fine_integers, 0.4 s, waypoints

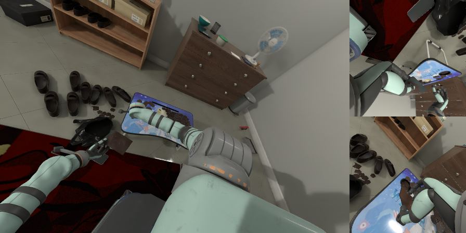R 510 -486 389, 0 0 -100, 46 -89 0, 21, tips 14 16 90, 14 63 91, 5 36 60. L 470 -243 436, 19 -98 5, 50 14 86, 0, tips 13 -33 104, 17 -41 105, 3 -44 104. Camera 286 -77 1065, 1 -68 -73, -76 -48 44
51024,-48575,38941,-30499,-7495,-60,2070,1370,1629,9042,1355,6273,9123,523,3646,5958,46980,-24258,43583,14236,5402,-2811,0,1347,-3309,10386,1707,-4122,10482,302,-4362,10441

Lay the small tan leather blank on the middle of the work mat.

47409,-38695,48553,-30633,-6980,-65,2009,1398,1705,9021,1357,6230,9165,524,3646,5969,46965,-24278,43549,14584,4985,-2318,0,1671,-4836,9774,1626,-2782,9807,325,-4114,10322
